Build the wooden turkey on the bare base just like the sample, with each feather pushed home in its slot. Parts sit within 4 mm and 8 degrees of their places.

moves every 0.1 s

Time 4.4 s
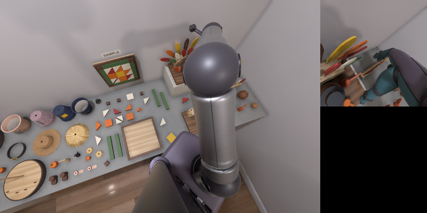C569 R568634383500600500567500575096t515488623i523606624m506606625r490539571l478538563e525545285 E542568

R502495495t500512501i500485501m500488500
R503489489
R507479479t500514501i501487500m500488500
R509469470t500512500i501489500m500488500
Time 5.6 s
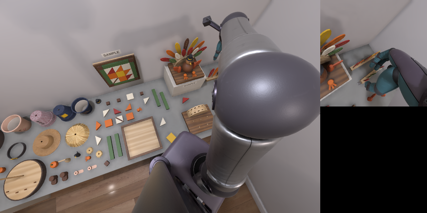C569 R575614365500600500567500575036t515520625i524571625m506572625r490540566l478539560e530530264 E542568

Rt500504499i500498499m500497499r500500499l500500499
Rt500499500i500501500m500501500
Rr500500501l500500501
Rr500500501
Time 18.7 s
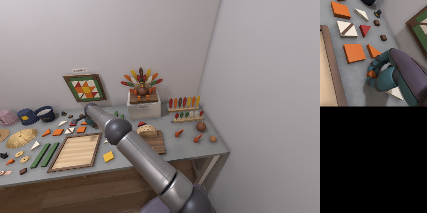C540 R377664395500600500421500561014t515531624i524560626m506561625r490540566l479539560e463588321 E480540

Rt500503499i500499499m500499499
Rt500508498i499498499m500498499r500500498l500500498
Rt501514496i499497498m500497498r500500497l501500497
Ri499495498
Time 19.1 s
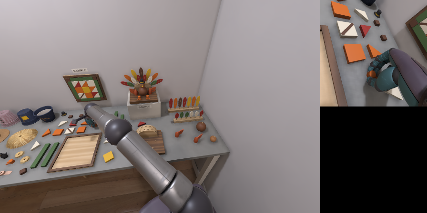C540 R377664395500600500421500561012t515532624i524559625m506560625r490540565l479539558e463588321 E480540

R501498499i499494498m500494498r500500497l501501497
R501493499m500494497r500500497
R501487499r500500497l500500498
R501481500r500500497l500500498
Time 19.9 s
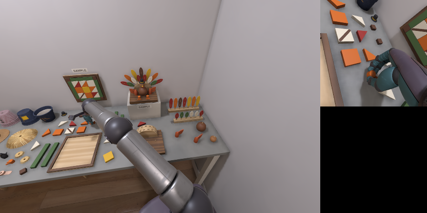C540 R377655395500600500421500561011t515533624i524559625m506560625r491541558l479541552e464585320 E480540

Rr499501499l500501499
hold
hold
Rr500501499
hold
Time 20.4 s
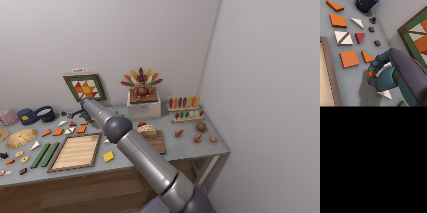C540 R377653395500600500421500561011t515533624i524559625m506560625r490542556l478542551e464584320 E480540

R506499498500502500500
R513498494500507500500
R523498488500513500500
R534497482500518500500e499462463
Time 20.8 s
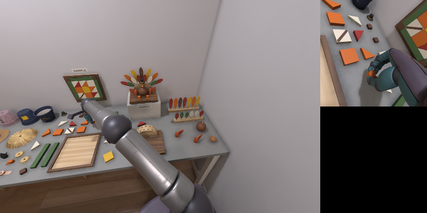C540 R381653393500600500426500568011t515533624i524559625m506560625r490542556l478542551e464579317 E480540

R541497479500522500500e498461455
R546496478501525500500e497464451
R547495478501526500500e497470450
R547496477501526500500
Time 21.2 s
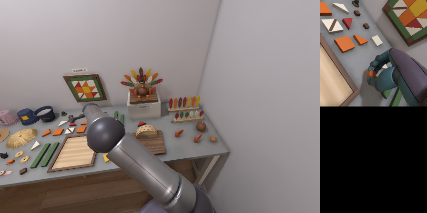C540 R393652387500600501444500583011t515533624i524559625m506560625r490542556l478542551e464567303 E480540

R547496477500526499500
R547496477500526499500
R547496477500526499500
R547496477500526500500
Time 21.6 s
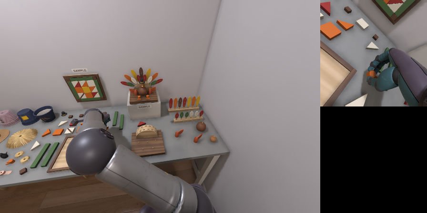C540 R409651379500600501473500596011t515533624i524559625m506560625r490542556l478542551e463561287 E480540

R546496476500526500500
R546496476500526499500
R546497476501526499500
R546497477501526499500
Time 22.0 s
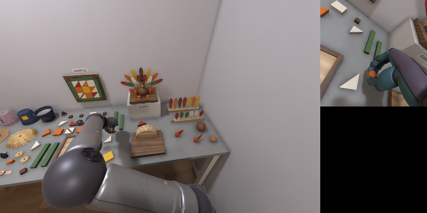C540 R424650372500600501501499600011t515533624i524559625m506560625r490542556l478542551e462560274 E480540

R546497477501526499500
R546497477500526499500
R546497476500526499500
R546497476500525500500
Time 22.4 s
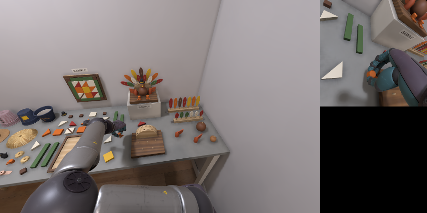C539 R438649364501600501530499595011t515533624i524559625m506560625r490542556l478542551e462561263 E480540

R546497476500525500500
R546497477500526500500e499507474
R546497477500526499500
R546497477500526499500
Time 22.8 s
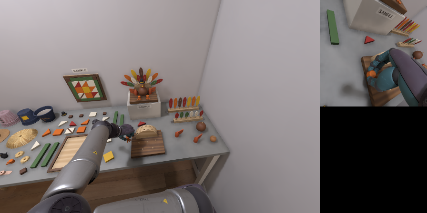C539 R453648357501600501555498583011t515533624i524559625m506560625r490542556l478542551e462562254 E480540

R546497476500526499500
R546497476500526500500t502511497m500495498
R546498477501525500500
R545500477500525500500
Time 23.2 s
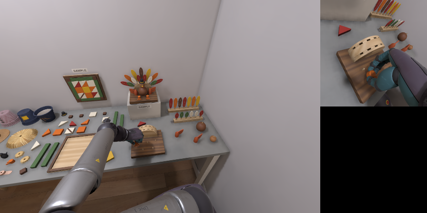C539 R465648351501600501574498567011t516533624i524559625m506560625r490542556l478542551e463563249 E480540

R538505481500521499500
R526513487500515499500
R515516493
R508512497500504500500
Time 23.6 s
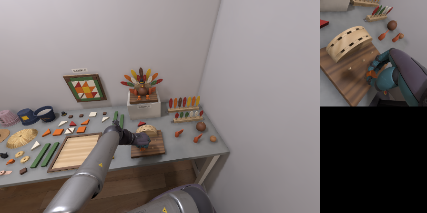C539 R475651346502600501586497551011t516533624i524559625m506560625r490542556l478542551e461566247 E480540

hold
R502502499
hold
hold
hold
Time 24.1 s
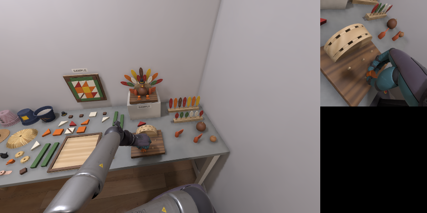C539 R476653346502600501587498550011t516533624i524559625m506560625r490542556l478542551e461566248 E480540

hold
R500499500
hold
R500500501
hold
R501500500
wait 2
R499501499
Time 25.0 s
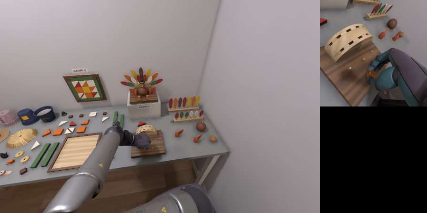C539 R476653346502600501586498550011t516533624i524559625m506560625r490542556l478542551e461566248 E480540

R498502499499500500500
R497503499
R499503499
R500503499
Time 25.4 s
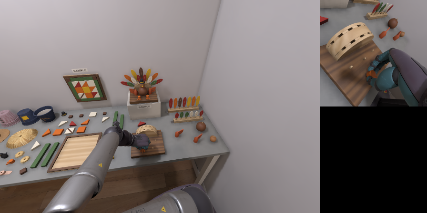C539 R475653346502600501586498550011t516533624i524559625m506560625r490542556l478542551e460567248 E480540

R501503499
R501503500
R501505500
R501507500
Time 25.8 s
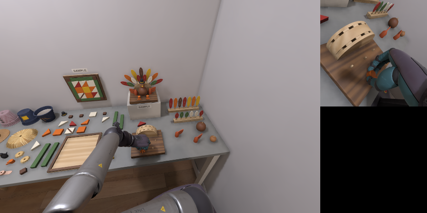C539 R475655345502600500586498550011t516533624i524559625m506560625r490542556l478542551e460567248 E480540

R501508500
R501508500
R501507500
hold
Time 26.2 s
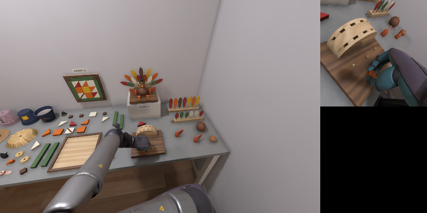C539 R475657346502600500586498550011t516533624i524559625m506560625r490542556l478542551e459569249 E480540

hold
hold
R501500499500498500500
R501500499500495500500
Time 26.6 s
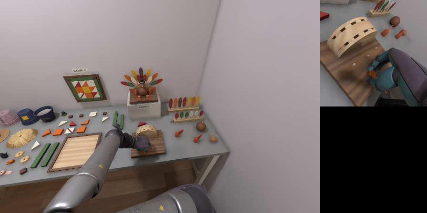C539 R475658345502600500586498551011t516533624i524559625m506560625r490542556l478542551e459569249 E480540

R501500499501491500500
R500500500501489500500t500511496
R500500500501489500500
R500500500500490500500
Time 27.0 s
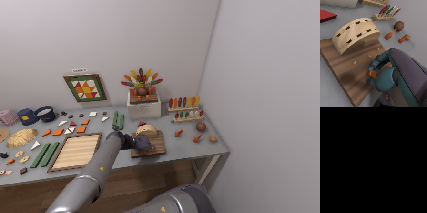C539 R475658346502600501580497560011t516533624i524559625m506560625r490542556l478542551e460567247 E480540

hold
hold
R501500500
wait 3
Rt500508498i499495499m500496499
Rt500503500i500498500m500499500
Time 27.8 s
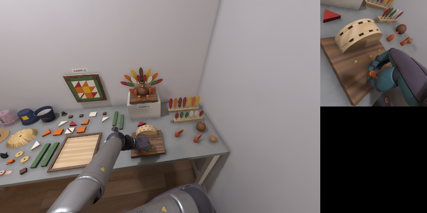C539 R474658346502600501577497564012t516533624i524559626m506560625r490542556l478542551e461566247 E480540

Rt500499500i500501500m500501500
Rt500497500i500503500m500503500
Rt500495500i500505500m500505500
Rt500491500i500511500m500510500r500500503l500499502
Rt500494500i500509500m500507500r500499504l501498505
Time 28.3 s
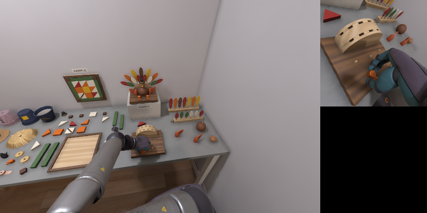C539 R474658346502600501577497564023t516527624i524565626m506566625r490542557l478541552e461566247 E480540

Rt499496500i500505500r500500505l500499504
Rr500499504
Rr500500503l500500502
hold
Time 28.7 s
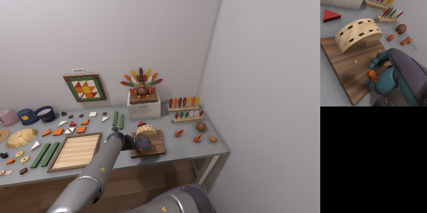C539 R474658346502600501577497564031t515524624i524570626m506570625r490542563l478540557e461566247 E480540

Rr500500502l500500502
Rr500500502l500500502
hold
Rr500499501
Rr500499501l501499501
hold
R501495500
R501486500
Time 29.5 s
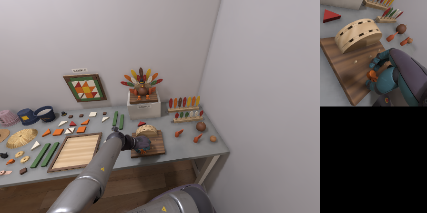C539 R474657346502600501577497564032t515523624i524570626m506570625r490540566l479539560e462566247 E480540

R501477500t500499500i499501500m500501500
R501471499
R501473499i500501500m500501500
R501482499
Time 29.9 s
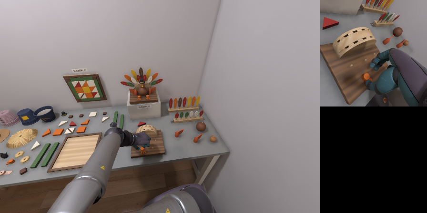C539 R474649345502600501577498564033t515523624i524571626m506571625r490540566l479539560e465562245 E480540

R501491500
hold
hold
hold
B500501500
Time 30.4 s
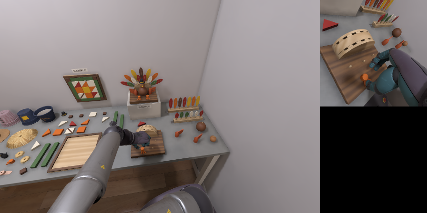C539 R475648346502600501577497564033t515523624i524571626m506571625r490540566l479539560e466562245 E480540

B503506500
B507517500
B512530500
B517542500
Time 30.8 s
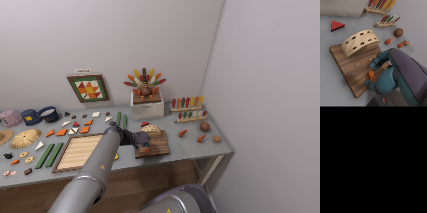C540 R474647346502600501577498563033t515523624i524571626m506571625r490540566l479539560e465561245 E480540

B520551499
B523557499
B524559500
B524559500
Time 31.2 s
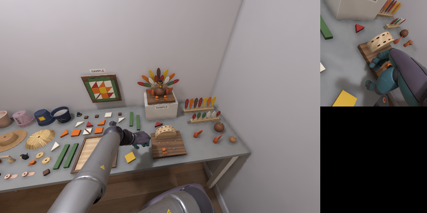C540 R473650344502600501577497564033t515523624i524571626m506571625r490540566l479539560e468564243 E480540

B523557500
B521552499
B518544500
B513533500
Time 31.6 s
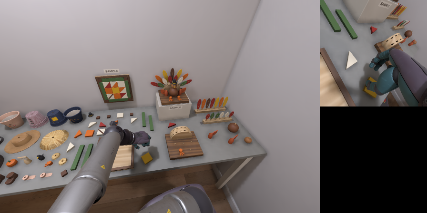C540 R473650345502600501578497563033t515523624i524571626m506571625r490540566l479539560e466564244 E480540

B509522500
hold
hold
hold
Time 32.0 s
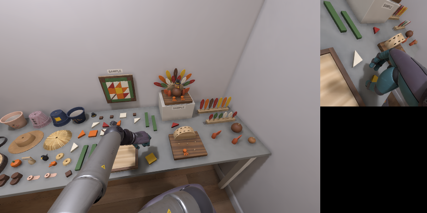C540 R474649342502600501577498563033t515523624i524571626m506571625r490540566l479539560e465562241 E480540

hold
hold
hold
hold
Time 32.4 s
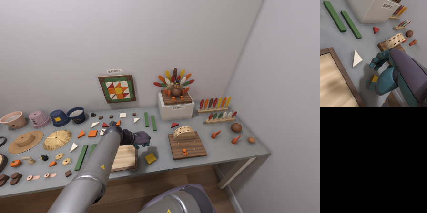C540 R475648341502600501577497563033t515523624i524571626m506571625r490540566l479539560e466562240 E480540

hold
R492500502500496500500
R482500506500491500500
R468501510500484500500
R459501513499480500500
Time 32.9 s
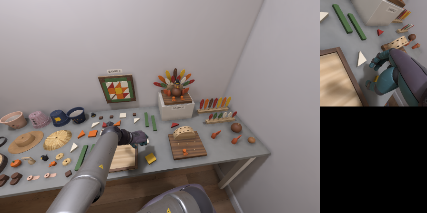C540 R471648343502600501572497569033t515523624i524571626m506571625r490540566l479539560e466562241 E480540

R452502515499476500500
R450502515499475500500
R449502516500475501500
R448501516500475501500
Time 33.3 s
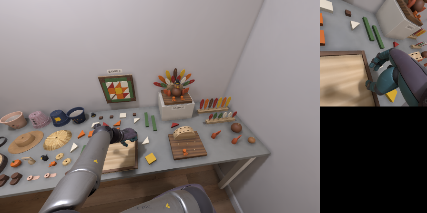C540 R455649347503600501551498586033t515523624i524571626m506571625r490540566l479539560e465561245 E480540

R448501516500475501500
R448501516500475501500
R449501515500475501500
R449501515500474501500
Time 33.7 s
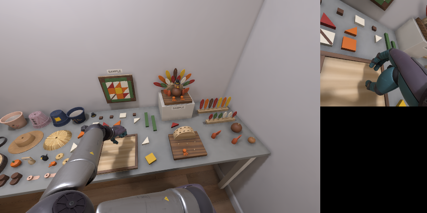C540 R438650353502600501526499597033t515523624i524571626m506571625r490540566l479539560e464560251 E480540

R449501515499474501500
R449501515499474501500
R449501512500475501500
R450501508500475501500
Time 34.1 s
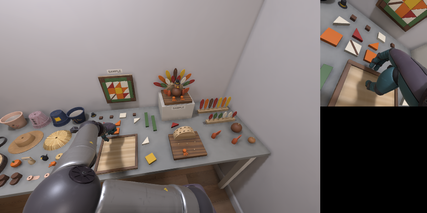C540 R423651357502600500501500600033t515523624i524571626m506571625r490540566l479539560e464559261 E480540

R451501501500475500500
R452501494500475500500
R454501485500475501500
R455501478500475501500
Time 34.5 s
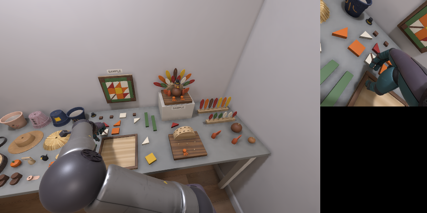C540 R407651357502600500473500596033t515523624i524571626m506571625r490540566l479539560e464559268 E480540

R456501473500475501500
R455500470499474501500
R456501469499474501500
R456500469499475501500
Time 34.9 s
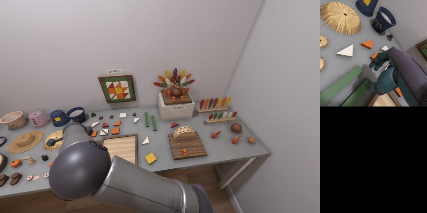C540 R390652348501600500444501583033t515523624i524571626m506571625r490540566l479539560e465558273 E480540

R456501469500475501500
R456501469500475501500
R456501468500475501500
R457501468499475501500
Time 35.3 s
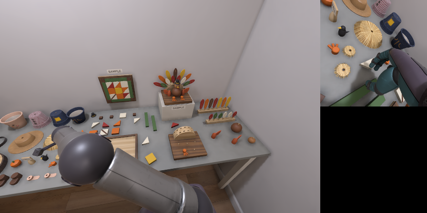C540 R378653339501600500426500567033t515523624i524571626m506571625r490540566l479539560e464560278 E480540

R456501468499475501500
R456501469499475501500
R457502469500475501500
R460504471500477501500
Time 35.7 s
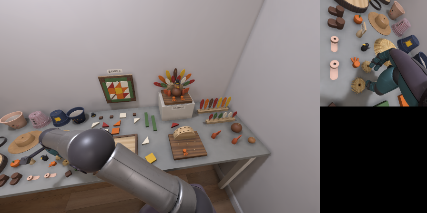C540 R361654328501600500409501541033t515523624i524571626m506571625r490540566l479539560e461565286 E480540

R470511478500482501500
R481516486499488501500
R492515493
hold
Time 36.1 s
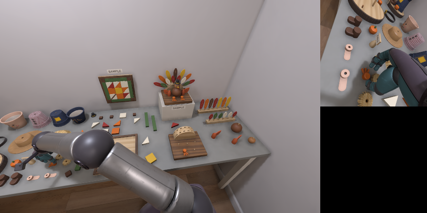C540 R353658322500600500403501525033t515523624i524571626m506571625r490540566l479539560e458572290 E480540

hold
R501500499
hold
hold
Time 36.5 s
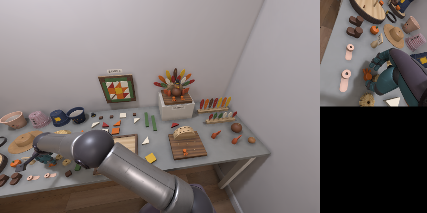C540 R353659322500600499403500525033t515523624i524571626m506571625r490540566l479539560e458572291 E480540

hold
hold
R502498499
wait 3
R502503500501500500500e497503495
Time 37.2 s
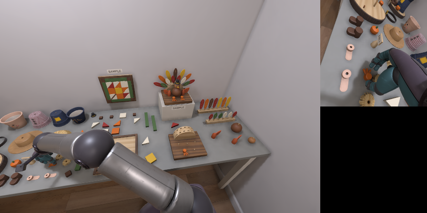C540 R353659322500600499403500525033t515523624i524571626m506571625r490540566l479539560e458572291 E480540

R503508501
R504512501
R503513500
hold
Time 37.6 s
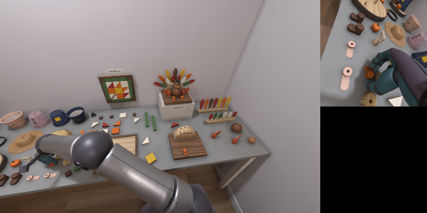C540 R354662322500600500403500525033t515523624i524571626m506571625r490540566l479539560e457573290 E480540

R502505499
hold
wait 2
Rt500504500i500494500m500495500
hold
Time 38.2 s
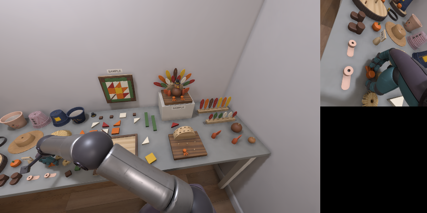C540 R354663322500600500403500525032t515523624i524570626m506570625r490540566l479539560e457573290 E480540

Rt500504500i500494500m500495500
Rt500503500i500494500m500495500
Rt500503500i500494500m500495500
Rt500503500i500494500m500495500
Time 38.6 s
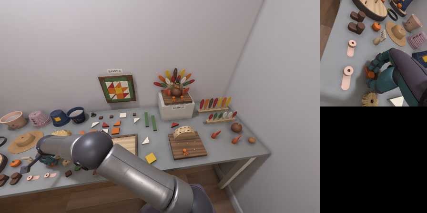C540 R354663322500600500403500525019t515528624i524562626m506563625r490540566l479539560e457573290 E480540

Rt500504500i500494500m500495500
Rt500499500i500493499m500495500
Ri499493499m500495500
Rt501504499i499498499m500499499
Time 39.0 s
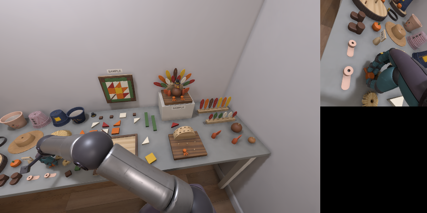C540 R354663322500600500403500525015t515528624i524556626m506558626r490540566l479539560e457573290 E480540

Rt501511497i499499499m500499498r500500498l500500498
Rt502517496i499498499m500498498r500500497
R501497500i499496498m499496498l501500497
R501492500t501512497i499495498r500500497
